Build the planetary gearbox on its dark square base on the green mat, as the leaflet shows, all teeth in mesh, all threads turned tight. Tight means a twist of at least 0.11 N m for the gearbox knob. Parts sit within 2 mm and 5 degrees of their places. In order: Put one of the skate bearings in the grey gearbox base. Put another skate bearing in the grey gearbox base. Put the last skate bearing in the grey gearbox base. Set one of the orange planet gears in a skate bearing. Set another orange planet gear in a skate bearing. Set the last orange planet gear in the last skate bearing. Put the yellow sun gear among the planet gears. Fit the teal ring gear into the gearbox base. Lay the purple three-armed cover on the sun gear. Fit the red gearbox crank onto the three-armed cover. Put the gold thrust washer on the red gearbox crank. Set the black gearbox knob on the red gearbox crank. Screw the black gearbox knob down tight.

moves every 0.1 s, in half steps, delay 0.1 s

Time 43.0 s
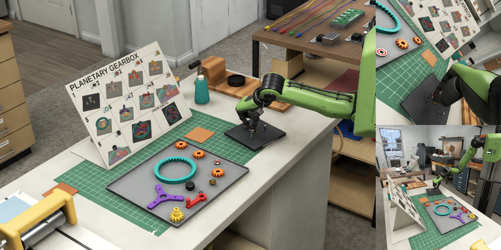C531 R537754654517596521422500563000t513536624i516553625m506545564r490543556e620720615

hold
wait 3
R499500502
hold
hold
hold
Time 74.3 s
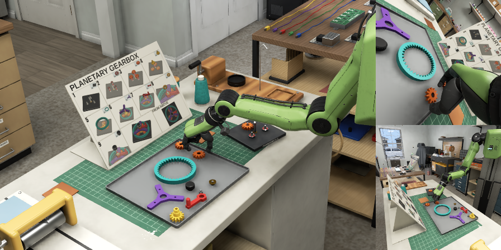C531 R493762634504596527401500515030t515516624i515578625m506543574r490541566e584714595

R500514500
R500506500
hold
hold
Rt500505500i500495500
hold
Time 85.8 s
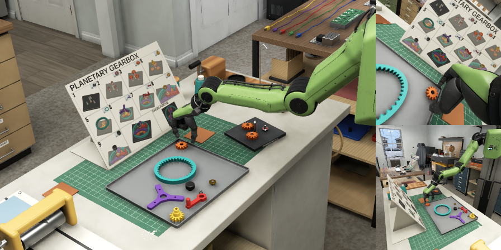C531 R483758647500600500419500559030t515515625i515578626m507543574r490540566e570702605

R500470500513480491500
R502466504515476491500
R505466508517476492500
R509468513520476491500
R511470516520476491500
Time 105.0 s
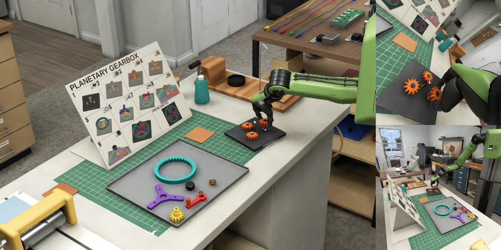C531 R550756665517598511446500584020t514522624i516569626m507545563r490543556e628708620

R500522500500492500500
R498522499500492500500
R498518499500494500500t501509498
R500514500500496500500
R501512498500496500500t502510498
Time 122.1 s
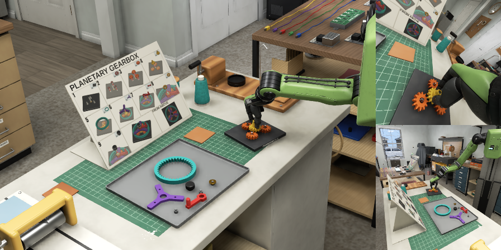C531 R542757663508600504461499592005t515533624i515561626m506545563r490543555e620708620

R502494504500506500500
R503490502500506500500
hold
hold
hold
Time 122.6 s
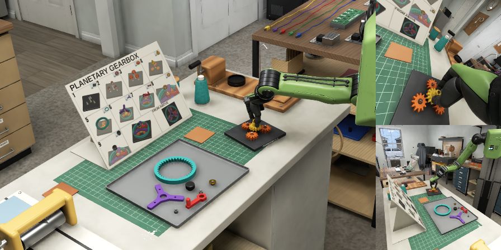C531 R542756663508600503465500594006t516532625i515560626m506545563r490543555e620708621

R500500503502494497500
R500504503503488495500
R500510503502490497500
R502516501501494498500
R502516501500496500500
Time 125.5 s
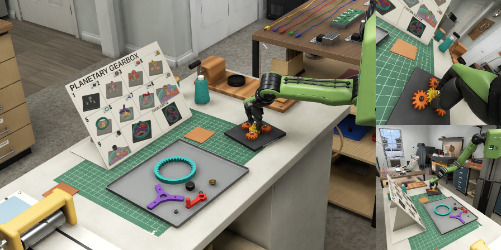C531 R542759664510599505457500590013t515527624i515567626m507544574r490540566e620709620

R498466499500512500500
R500464500500512500500
R500468500500512500500
R500480500
hold
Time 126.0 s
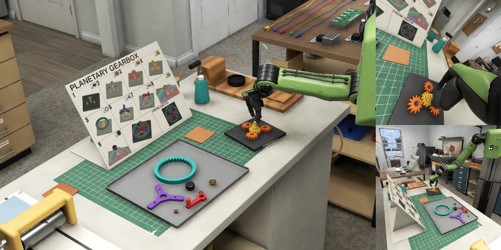C531 R542750664510599504467500594014t515527624i515567626m507544575r490540566e618707622

hold
hold
Rt500498501i500504500
Rt499484502i500520499m499502508r500500506
Rt499461497i501542493m497526534r499509529
Rt500447486i504549487m495564539r497547548
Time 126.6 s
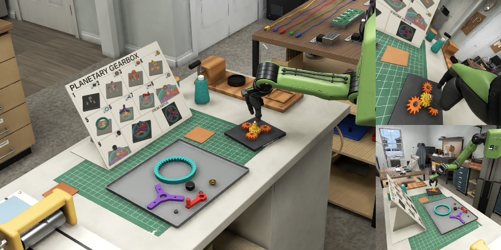C531 R542749664510599504468499595029t515518626i515579626m506545580r490540570e618707622

Rt500456483i504538486m497579523r498575536
Rt498473484i505523488m500557502r499574511
Rt500489492i503512492m502526494r499544493
Rt501495495m502511494
Rm501507497r500510494
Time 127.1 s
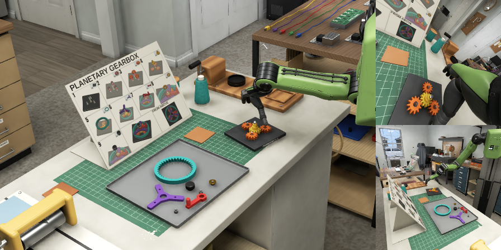C531 R542750664510599504468500595096t514465608i520629608m504625611r487623609e618707622

R490500493500494500500t500504504i500496503m500500501r500501501
R472500478499480502500t500504503i500496502m500498502
R454502465499470502500t500502502i500496503m500497503r500498502
R442502457499466502500t500502501i500499500m500499500r500499501
R437502451498466503500t500505503i500497502m500499500
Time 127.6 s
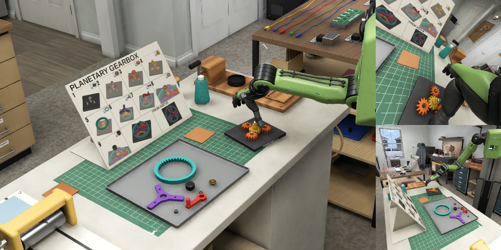C531 R535750659509599505452500588096t515467610i521626610m504627611r487625609e616709620

R432502447498466503500t500502502i500500501
R429504445498468503500t500502501i500499501m500498501
R424504441497468505500t500498499i501499501m500498502
R421504439497470505500t500501500m500501500
R421504439497472505500t500505504i500497502m500499500
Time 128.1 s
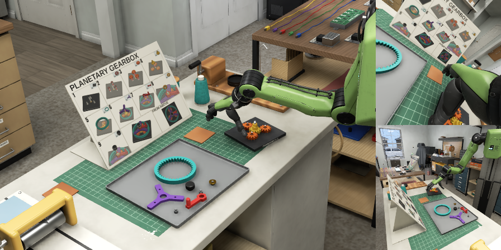C531 R515751644504600505427500569096t515470611i521624612m504625612r487625609e604714609

R421504439496472502500t500499500i500501500m500501500
R421504439496474502500t500503502i500499501m500498501
R421502439495476504500t500497498i500501500m500499502
R421502439495478504500t500501501i500498501m500499500
R421504439498478503500t500497499i500501500m500500501
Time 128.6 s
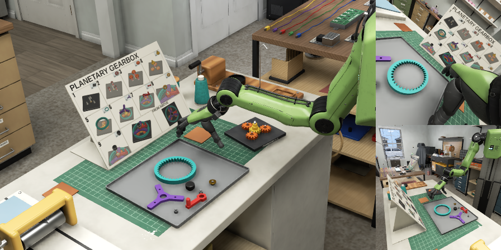C531 R493752627501600502413500549096t515472613i521623613m504624613r487625609e586714597

R424508441498478503500
R434514448499480502500i500501499
R449522462500484500500
R468528475500490500500
R486532488
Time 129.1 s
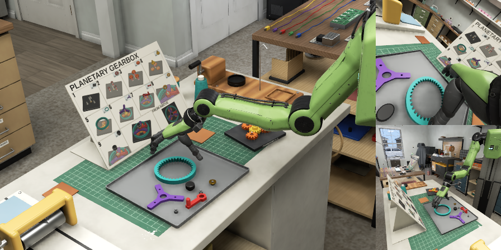C531 R476756614501600500405500532096t515469613i521623612m504624614r487625609e570709589

R496524495
R500512497
hold
R500500500500500500500
hold
hold
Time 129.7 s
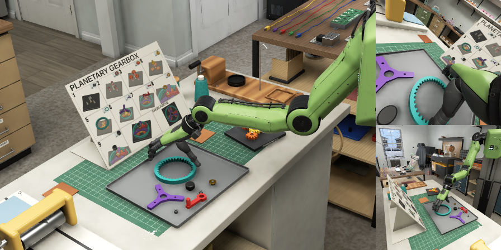C531 R474760613500600500405500531096t515469612i521623612m504624614r487625609e569708589

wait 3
R500512500500500503500
R500526500502500504500
R500530500
R500524500
R500518500
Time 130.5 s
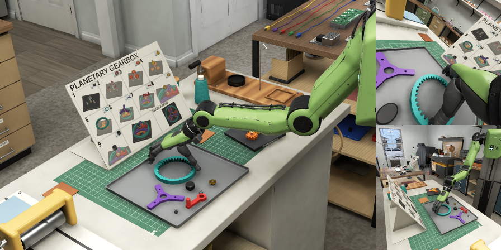C531 R475764614499600501405498531096t515469612i521623612m504624614r487625609e569708589

R500514500
R498508499500500500500
hold
hold
hold
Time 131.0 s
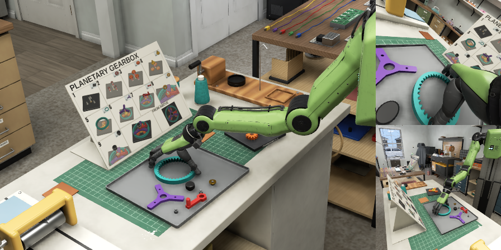C531 R474768613498600501405498531096t515469612i521623612m504624614r487625609e568708589

Rt500505503i500496503m500495504r500495504
hold
Ri500496503m500494504r500495504
Rt500498498i500497503m500494504r500495504
Ri500497503m500495504r500495504
Rt500501500i499500500m500499500
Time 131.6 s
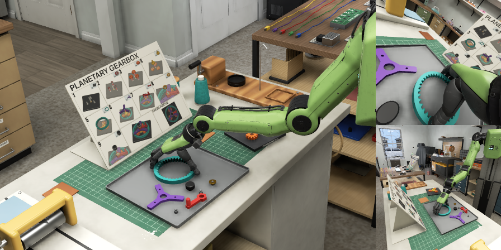C531 R474767613498600501405498531096t515471613i521619616m504618619r488618615e568708589

Rt500509505i500497501m500498499r500497501
Rt500515508i500494502m500496500
Rt500514507i500492503m500494501
R500500500t500514506i499490504m500492503r500498501
Rt499514505i499489504m500490503r500496502
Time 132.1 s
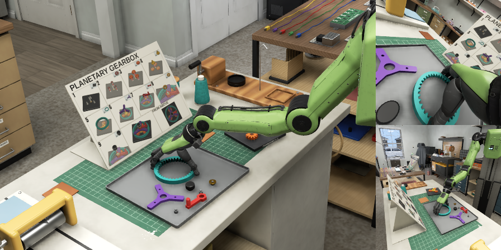C531 R474767613499600500405499531096t516475616i521618616m504617619r488615617e568708589

Ri499489505m500489503
Rr500497501
R500496500i499488505
R500488500
R500478500t497511504m501488503r501497501
R500470500
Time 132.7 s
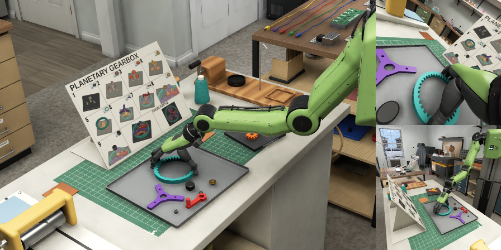C531 R474766613498600501405498531096t517477617i521618617m504617619r487614617e569708589

R500464500t496510503i500487505
R500462500
R500472500
R500486500
Rt496508503m501487504
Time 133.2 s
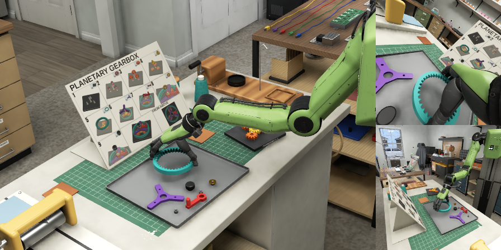C531 R475758613498600501405498531096t516477617i521618617m504617619r488614617e570709588

hold
hold
R505478503500502500500
R516460512500506500500
R540464530500512500500
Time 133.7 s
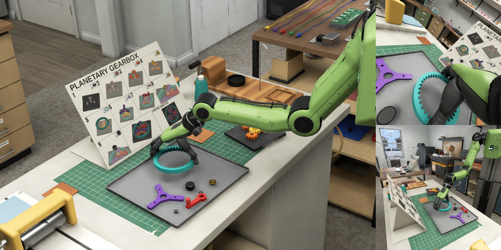C531 R475756614498600501405498532096t515476617i522617617m504617620r488614618e570709589

R563478547500520500500
R574488555498524499500
R576496556498526499500t499509503i498487505r501496502
R575500557500528500500
R576500559501528498500
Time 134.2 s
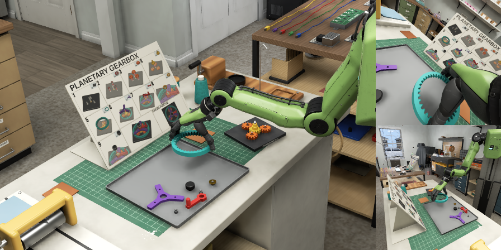C531 R491750626499600500413499549096t515476617i522617617m504617620r488614618e583714595

R576500559500530497500m500487503r501495502
R576500559498532499500
R577500557500532500500
R576500556501534498500
R571498555500534497500
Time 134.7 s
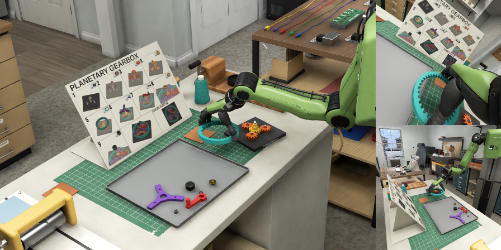C531 R512750641499600500431499572096t517476617i521617617m504616621r488613619e601715606

R566498552500534497500
R564500548500534500500
R561502545500536500500t495509503i499486505m501487503r501495502
R559506544500536500500
R554510541501532498500
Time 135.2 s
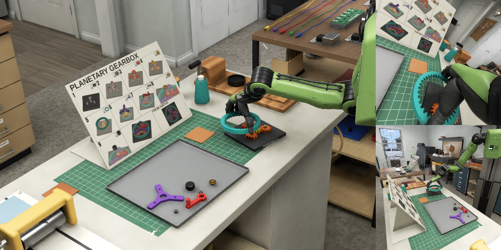C531 R530750655499600500458500591096t517476617i521617617m504616621r488613619e614711617

R545520534501524498500
R536530525501514498500
R520532514500502500500
R507530505500494500500
R500516500500494500500
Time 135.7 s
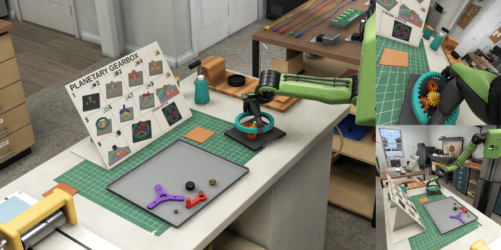C531 R541757663500600500475500597096t516476617i521617617m504616621r488613619e620708620

R500504500
hold
hold
R501502498502490497500
R501508498505482496500
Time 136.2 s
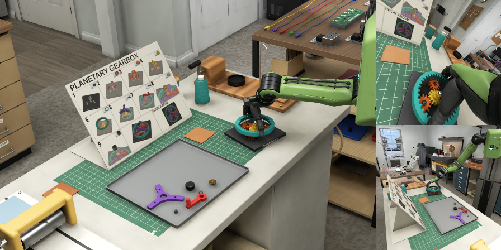C531 R541759663500600500472500596096t516476617i521617617m504616621r488613619e621709620

R501512498504484498500
R501516498501490498500
R498516499500494500500
R498516499500496500500
R500512500500496500500
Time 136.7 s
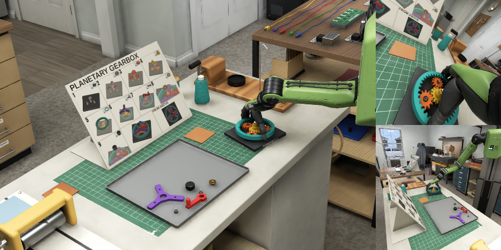C531 R541763663502600502461498592096t516476617i521617617m504616621r488613619e622709619

R500508500i498485505
R500504500
hold
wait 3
R500502497
hold
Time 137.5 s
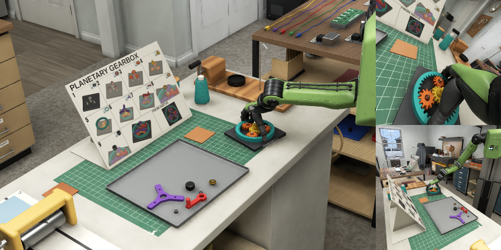C531 R541765663502600502460498592096t516476617i521617617m504616621r488613619e622709618

hold
R500502497500500500500
Rt497505502i499492503m501494502r501498501
Rt501500500i500500501m500500501r500500501
Rt501498499i500501499m500501499r500501499
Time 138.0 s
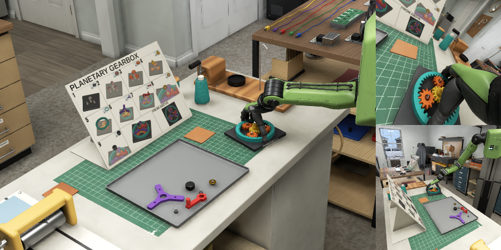C531 R542765663501600502460498592096t516476617i521617617m504616621r488613619e622709618

R498502499t500497498i500502498m500502498r500502498
Rt499496497i500503497m500503497r500503497
Rt498494495i500507494m500507493r500510492
Rt498495495i500505496m500507494r500510492
Rt499498498i500502499m500504496
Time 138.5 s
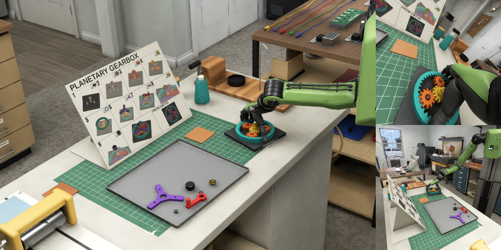C531 R541765663502600502460499592096t516471613i521622613m504621617r487618615e622709618

hold
Ri500499501
hold
hold
R500488500500504500500
R500474500500508500500
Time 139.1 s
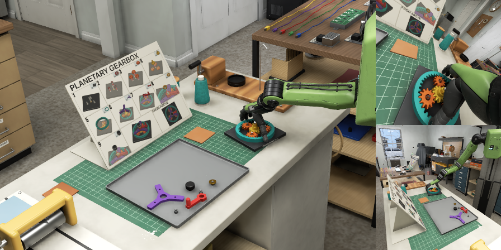C531 R541765663502600502460499592096t515469611i521624612m504625613r487625609e622709618

R500462500500512500500
R500454500500516500500
R500450500500518500500
R500454500500516500500
R500472500500510500500
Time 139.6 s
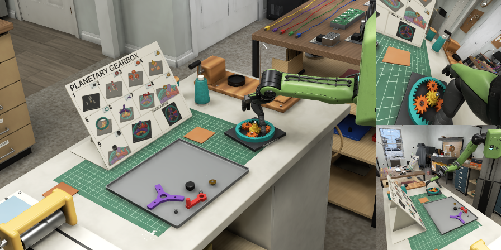C531 R541754663501600502471498596096t515469611i521624612m504625613r487625609e621708621

hold
hold
hold
Rt500501500m500499500
Rt500504504i498495504m499485503r500491504
Rt502510507i496489508m500444497r500455506
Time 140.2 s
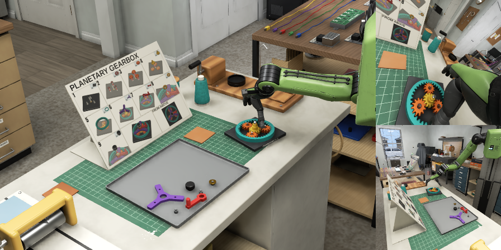C531 R541751663501600502476498597096t515469611i521624612m504624613r487625609e620707622

Rt501515509i495484510m501429477r501423483
Rt501515508i496486508m502441462r502429459
Rt501510505r500461454
Rr501490475
Rt498502500m501498493r501501491
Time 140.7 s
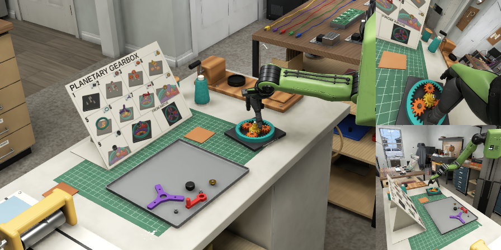C531 R541751663501600502476498597074t517487623i516606623m505545580r489540573e620707622

Rt498500500m501499495r501500495
R490500490498492499500t498513502i499492502
R474500474500478497500t500516500i500488502r500499498
R462502464501468498500t500515498i500485500
R457502457501464498500t500510494i500488495
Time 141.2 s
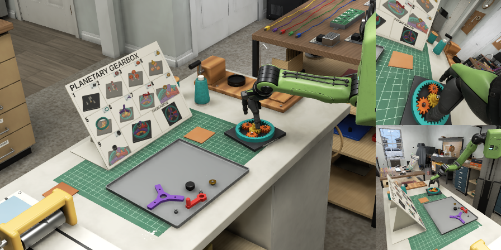C531 R538751660503600502465499594054t515501624i515596626m506544575r490540566e619708620

R453502455501464498500t500511487i500489487
R452502454501464498500t501510485i501489483
R450504450501466498500t501511488i501490487
R446504448501466498500t501512494i501490494
R443502445501466498500i501490499
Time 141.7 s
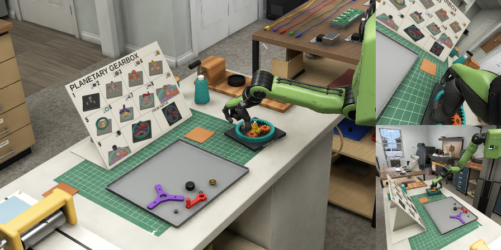C531 R525752647503600504436499577027t516518607i516576608m506544575r490540566e612713612

R441504441501466498500t500503499i500495500
R439504440501466498500t500499500i500496500
R436504438503466500500t500499500
R436504435503466500500t500501500
R434502434503466500500t500501500i500499500
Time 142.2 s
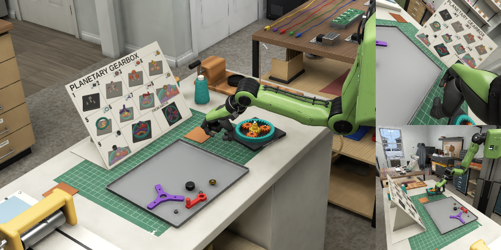C531 R508753631503600507414499552018t517523606i517568607m506544575r490540566e600717601

R431502432503466500500t501504499i501495499m500500498r500500498
R429504430503466500500t500501500i500499500m500499500r501500500
R429504428503466500500t501501500i500501500
R427504427503466500500t500500501m500500501r500500501
R427504427503468500500
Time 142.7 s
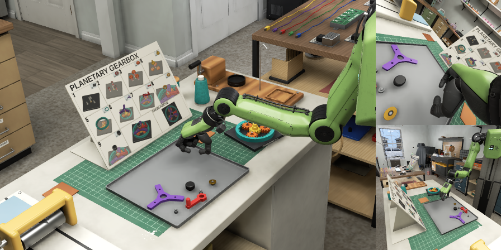C531 R489754613502599510402499521014t517526606i517567607m507543574r491540566e584716588

R426504428503470500500
R427504429503472500500
R430506429500474500500
R441514439500480500500
R453522452499486502500
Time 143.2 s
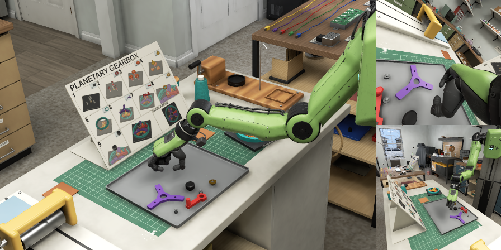C531 R469756594500599512400500494015t517526607i517567607m507544574r490540566e566708579

R470528469499492502500
R486530485
R497524493
R500512497
hold
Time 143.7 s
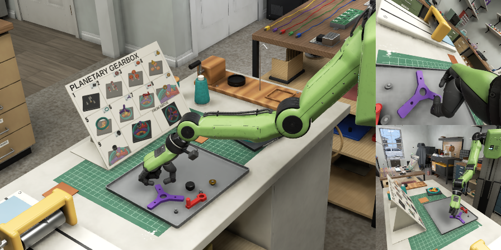C531 R464762589499599512401500489015t517526607i517567607m507544574r490540566e559702577

hold
hold
R503514502500502500500
R504526505
R502530504
R500526500
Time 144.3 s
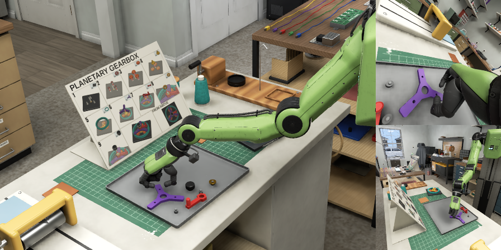C531 R464765589499599512401500490015t517526607i517567607m507544574r490540566e559702577

R500520500
R500514500
hold
R500502500
hold
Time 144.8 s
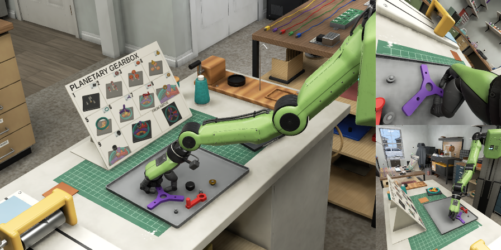C531 R464770589499599512400500490014t517526607i517567607m507544574r490540566e558701578

Ri500500501
Rt500505500i500497501
Ri500496501
Ri500495500
Ri500495500
Rt500502499i500495500
Rt500500498i500498499
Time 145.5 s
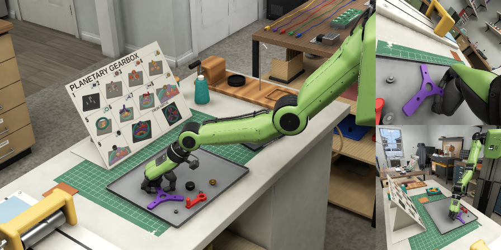C531 R464770589498599512400500490008t517531607i518563608m507544574r490540566e557701578

Rt501507496i501492496m500500497r500500497
Rt502513493i503487492
Rt502515493i503486492m500500497r500500497
Rt501516493i503484492m500500497r500500497
Rm500500497
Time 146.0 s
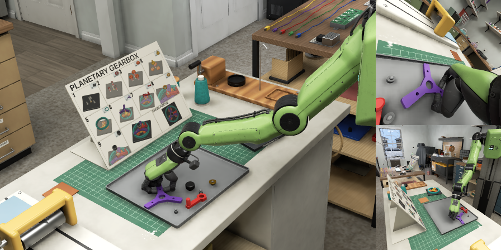C531 R464770589499599512401500490006t519532605i519562607m507544571r490540563e558701578

Rm500500497r500500497
Ri501484491m500500497r500501497
hold
R500498500m500500497r500501497
R499492502
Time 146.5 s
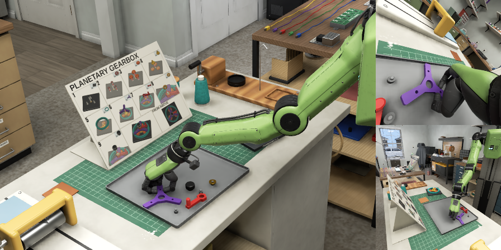C531 R464770589498599512401500490005t519532606i518561608m507544567r490541559e558701578

R499482502i504484490m500500497r500501498
R500474500
R500464500
R500458500m500501499r500501499
R500462500500498500500
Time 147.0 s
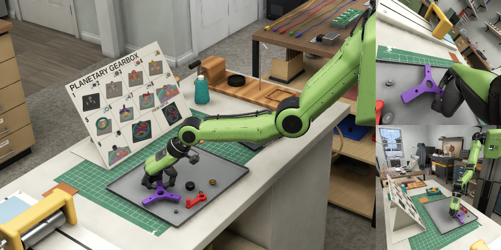C531 R464765589499599512401500490005t519533606i518561608m507544563r490542556e559703577

R500468500
R500480500
hold
hold
hold
